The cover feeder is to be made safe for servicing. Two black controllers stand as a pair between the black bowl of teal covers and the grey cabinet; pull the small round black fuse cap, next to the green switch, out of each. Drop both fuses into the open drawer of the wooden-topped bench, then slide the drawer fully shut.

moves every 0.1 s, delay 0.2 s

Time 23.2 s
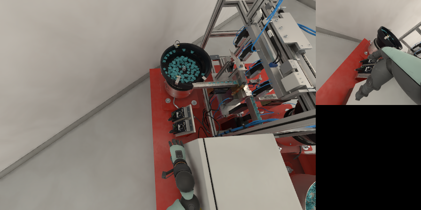C569 R521699253500600500494500600096t515488623i526605624m505606625r484606622l460602603e480644170 E496569

hold
B504500504
B515499515
B530498529
B544498541
B553499549
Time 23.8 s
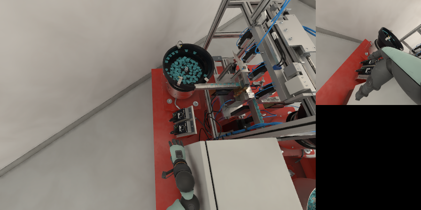C569 R521699253500600500494500600096t515488623i526605624m505606625r484606622l460602603e480644169 E496569

B557499553
B556499553
B551499549
B542499540
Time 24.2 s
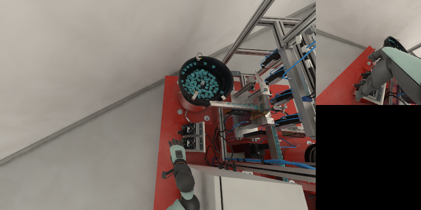C569 R521699253500600500494500600096t515488623i526605624m505606625r484606622l460602603e480644167 E496569

B529499528
B514499514
hold
hold
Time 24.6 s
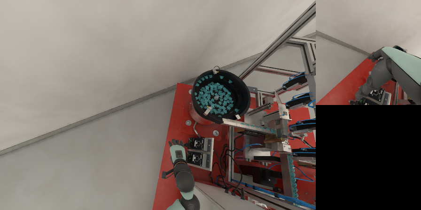C569 R521699254500600500494500600096t515488623i526605624m505606625r484606622l460602603e480644169 E496569

hold
hold
hold
hold
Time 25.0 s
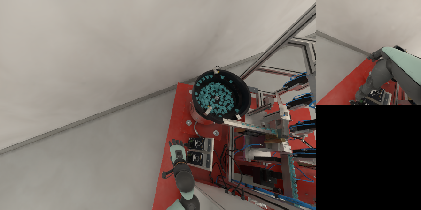C569 R521699253500600500494500600096t515488623i526605624m505606625r484606622l460602603e480644170 E496569

hold
Rr501490501l500498501
Rr504458494l505476507
Rr505437467l511447495
Rr504449447l512439467
Rr501477457l507461453
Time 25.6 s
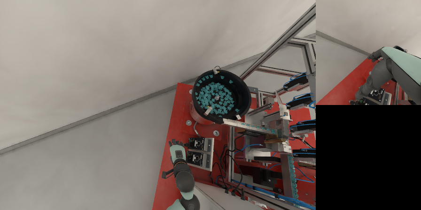C569 R521699253500600500494500600096t515488623i526605624m505606625r486578620l463588609e480644170 E496569

Rr500496479l502489465
Rr500499493l499502485
Rr500500495l500501494
R500506507501501501500t500503501i500497501m500496500
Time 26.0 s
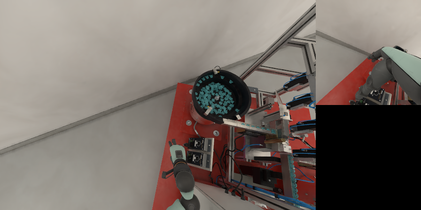C569 R521699253500600500494500600096t515488623i526605624m505606625r489540571l473537564e480644170 E496569

R501515519503502502500t500507501i499493501m500493500
R503524527504503501500t500510501i499490501m500490500r500500499
R506532530503504499500t500511501i499490500m500489500
R507540526501505496500t500510500i499490500m500489500
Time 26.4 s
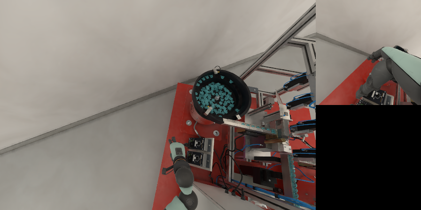C569 R522704259498600503496497600093t515493624i525600626m505601625r489540567l473537560e482645169 E496569

R510544521500506493500t500511500i499490500m500489500
R512546512498506489500t500511500i499489500m500489500
R515545504496505485500t500511500i499490500m500489500
R516539497495503483500t500511500i499490500m500489500
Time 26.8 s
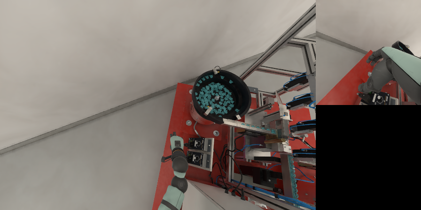C569 R525722269505600503503497600066t515506625i524587626m505587625r489540566l473537560e492646169 E496569

R516532493494502483500t500510500i499490500m500489500
R517525490494501483500t500509500i499489500m500489500
R517519489494501482500t500509500i499489500m500489500
R516514487494500482500t500510500i499494500m500495500
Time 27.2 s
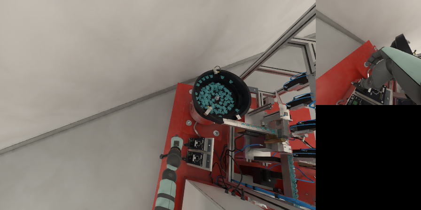C569 R533738267528596494507504600040t515519625i523574626m505573625r489540566l473537560e499647173 E496569

R515509487494499483500t500504500i500495500m500495500
R516505486494499483500t500504500
R516502487494499483500t500505499i500495499m500496499
R514498489495498484500t501515495i499492497m500492497r500500497l500500498
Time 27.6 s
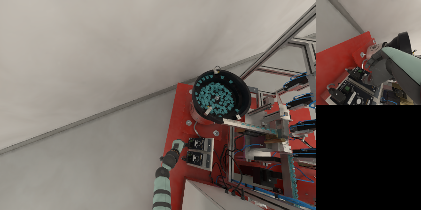C569 R541743261552584486509511599022t515528625i522565626m505565625r489540566l473537560e503648176 E496569

R512496490495498486500t500501500i500500499m500501500r500501500l500501500
R510496491496499488500i500503501m500502501r500500501
R508495494497499490500l500500501
R505496496498499493500
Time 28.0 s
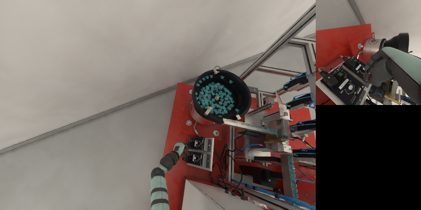C569 R548741256570569481510517598010t516535623i522560624m505561624r489540565l473538559e504648179 E496569

hold
hold
hold
R499501500
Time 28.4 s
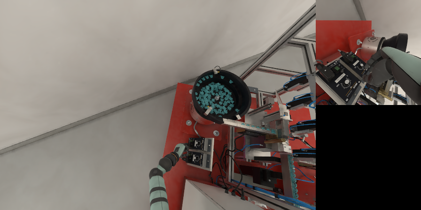C569 R550740255576562481510518598018t515530625i522564626m505563625r489540566l473538560e504648181 E496569

R500505500e500505501
R500512500e500512500
R500519500e500518501
R500524500e499520504
R500524500e499520504
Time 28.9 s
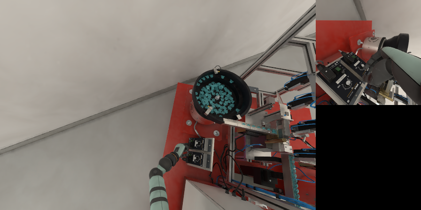C569 R550740255576562481510518598018t515530625i522564626m505563625r489540566l473538560e504648181 E496569

R500520501e500520501
R500519500e500520500
R500519500e500520499
R500520500e500520500
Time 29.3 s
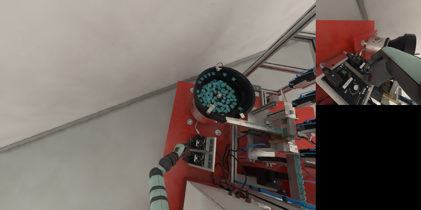C569 R550742255576562481510518598018t515530625i522564626m505563625r489540566l473538560e504649182 E496569

R500520500e500520500
R500518500e500520498
R500512500e501519494
R500505500e501511495
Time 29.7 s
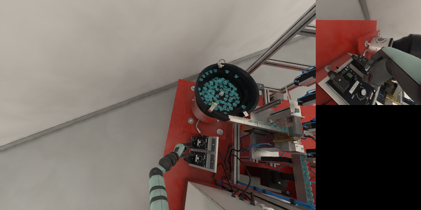C569 R550742255576562481510518598018t515530625i522564626m505563625r489540566l473538560e504649182 E496569

hold
hold
hold
hold
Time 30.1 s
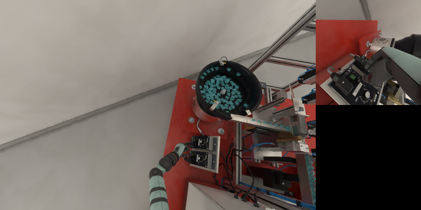C569 R550739255576562481510518598018t515530625i522564626m505563625r489540566l473538560e504648181 E496569

hold
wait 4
R511507496
R522513493
R527514492
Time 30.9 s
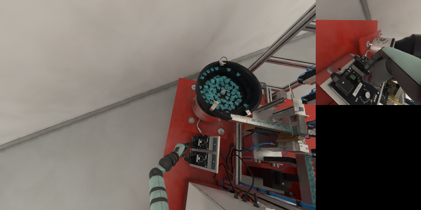C569 R550740255576562481510518598018t515530625i522564626m505563625r489540566l473538560e504648181 E496569

R524512493
R519510495500500500500
R515508496
R511507497
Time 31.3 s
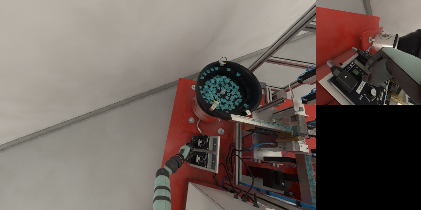C569 R560745251576562480510518598018t515530625i522563626m505563625r489540566l473538560e503649183 E496569

R508505498
R506504498
R506503499
R504502499
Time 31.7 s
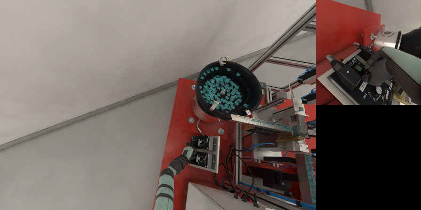C569 R566748250576562480510519598018t515530625i522563626m505563625r489540566l473538560e503649186 E496569

hold
Rm500502501
Rt500503500i500497500m500500501
Rt500506500i499494500m500496501
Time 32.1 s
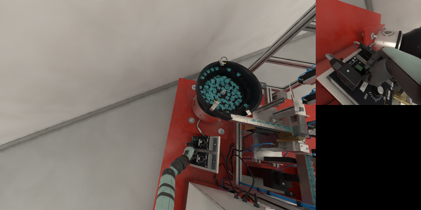C569 R567749250576562481510519598017t515530625i522563626m505562625r489540566l473538560e503649187 E496569

Ri499494500
Rt500503500i500499499m500495500
Rt500500499i500500499m500495500
Rt500500499m500495500
R502501498t500504499i500498500m500501500
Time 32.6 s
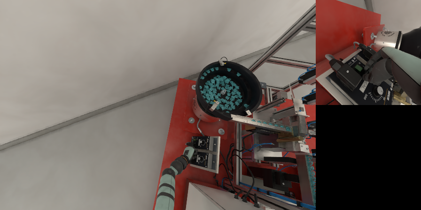C569 R567749250576562481510518598011t515533625i522561626m505558625r489540566l473538560e503649187 E496569

Rt502520494i499491497m500495497r500500498l500500499
Rt504534486i499484494m500488493r500500497l500500497
Rt506541478i498478491m500482490
Ri499483492m500481489r500500497
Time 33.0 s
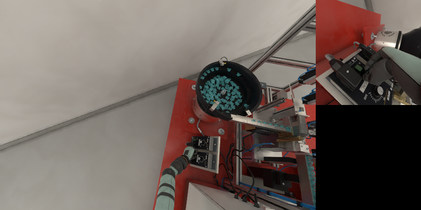C569 R567749250576562481510518598009t515534624i522560626m505556625r489540566l473538559e503649187 E496569

R500500500r500500497l500500498
R499499500l500500498
R497498501r500500497l500500498
R495497501m500480488l500500498
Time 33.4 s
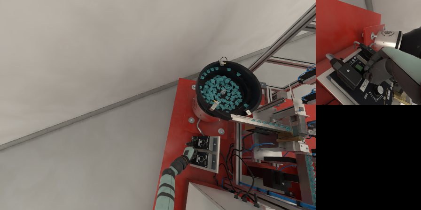C569 R567749250576562481510519598005t514537624i521556624m505556625r489540562l473538556e503649187 E496569

R493496502i499482492m500479488r500501497l500501498
R491495503
R493495502t506536480r500501498l500501498
R492495502
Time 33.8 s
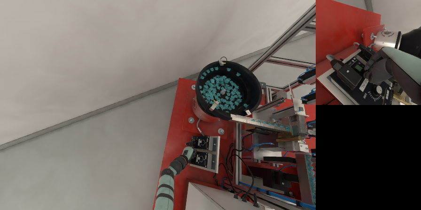C569 R565748250576562481510519598004t515538623i521558625m505557625r489540559l473538554e503649185 E496569

R490495501
R489494502m500479487r500501499l500501499
R488494503
R488493504
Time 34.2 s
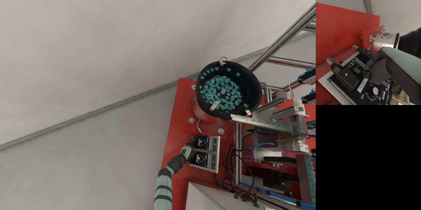C569 R561746251576562480510519598004t515538623i521558625m505557625r488541557l473539552e503649183 E496569

R492495502
hold
hold
hold
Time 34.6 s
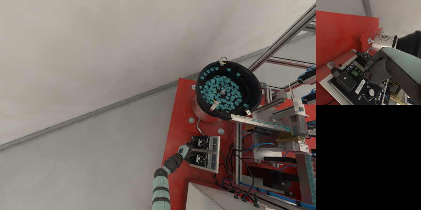C569 R556743252576562481510518598004t515538623i521558625m505557625r488542556l472540551e503648181 E496569

R493495514503499503500t506533483i499482492m500482489r500501499l500501499
R486490527507498505500t505527488i499485494m500484491
R480485536509497507500t504523490i499487495m500486492
R476481539510496508500t503521492i499489496m500487494
